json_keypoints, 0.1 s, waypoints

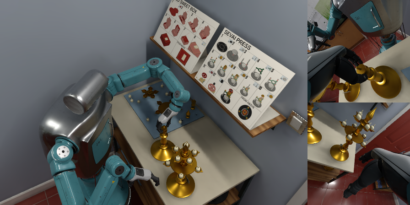R 461 -194 248, 0 0 -100, 90 43 0, 96, tips 15 -12 123, 21 106 124, 4 106 125. L 449 170 224, 0 1 -100, 51 86 1, 34, tips 16 -22 124, 24 -71 125, 7 -71 126. Base. Camera 697 -719 1347, -23 67 -71, 95 32 -1
{"right": {"points": [461.6, -194.0, 368.1, 409.1, -219.3, 248.3, 513.7, -169.2, 248.0], "thumb": [15.0, -12.0, 123.1], "index": [21.2, 105.6, 124.2], "middle": [4.1, 106.3, 125.3]}, "left": {"points": [448.7, 168.8, 343.6, 463.0, 192.8, 223.9, 435.5, 146.7, 223.4], "thumb": [15.6, -22.0, 124.3], "index": [23.6, -70.7, 125.4], "middle": [6.5, -70.8, 125.8]}, "base": [0.0, 0.0, 0.000]}

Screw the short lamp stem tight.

{"right": {"points": [461.7, -193.7, 367.3, 409.2, -218.9, 247.4, 513.9, -169.1, 247.2]}, "left": {"points": [448.3, 170.1, 344.7, 441.4, 196.5, 224.7, 455.8, 144.2, 224.6], "thumb": [15.7, -22.0, 124.3], "index": [23.4, -70.3, 125.3], "middle": [6.5, -71.4, 125.7]}}
